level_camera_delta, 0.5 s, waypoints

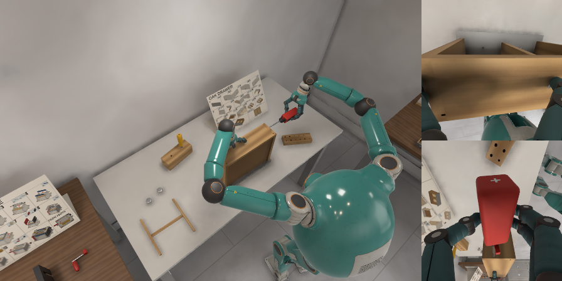R 426 1133 1027, -27 95 -18, 60 2 -80, 34, tips 0 -22 142, 12 30 148, -12 30 148. L 86 1141 778, 13 99 11, 80 -17 58, 126, tips 0 93 134, 12 -94 134, -12 -93 134. Base. Camera 1403, -1 80 60, 100 2 0

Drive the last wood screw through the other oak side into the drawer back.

R486497490498499501485t500537479i500459482m500459481 L501510500495500504500t500488508i500507504m500506504 B500500500
